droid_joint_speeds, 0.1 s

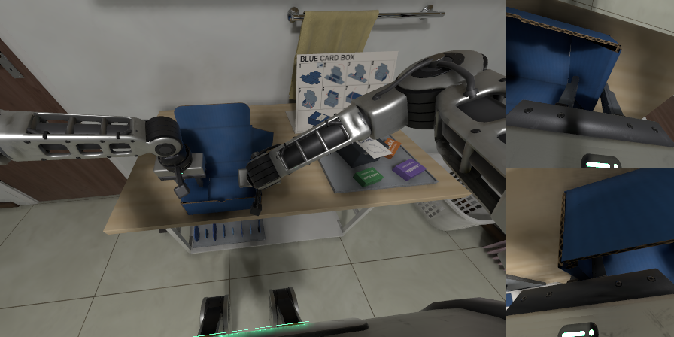R joints 93 17 -124 109 44 -65 111, 456 -53 25, 54 0 -84, -1 100 0, 9. L joints 91 38 -109 110 73 -71 77, 437 143 60, 19 3 -98, -1 100 3, 39. Torso joints 363. Base. Head -6 49. Camera 117 -8 473, 66 -6 -75, -10 -100 0

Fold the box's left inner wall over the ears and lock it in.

[-0.01, -0.01, 0.00, 0.00, -0.01, -0.01, 0.01, 1.00, -0.22, 0.15, -0.37, 0.38, -1.66, 0.21, 0.92, 0.54, 0.004, 0.000, 0.000, 0.00, 0.00, 0.00]
